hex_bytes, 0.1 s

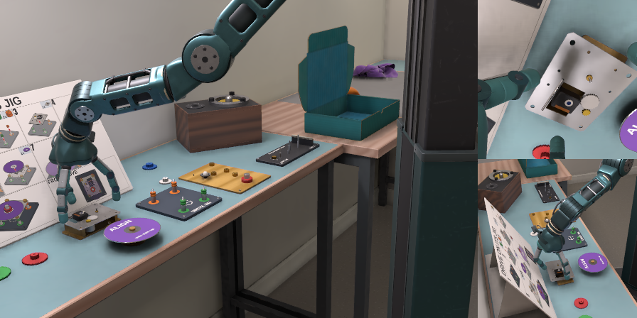R -365 491 1182, 0 100 1, 77 1 -63, 108, tips 0 -28 152, 68 39 153, -70 40 153. Base. Camera 543, -1 32 95, 100 3 0

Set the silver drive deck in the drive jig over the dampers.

80080485380080080045D800800800800800800800800800800800800
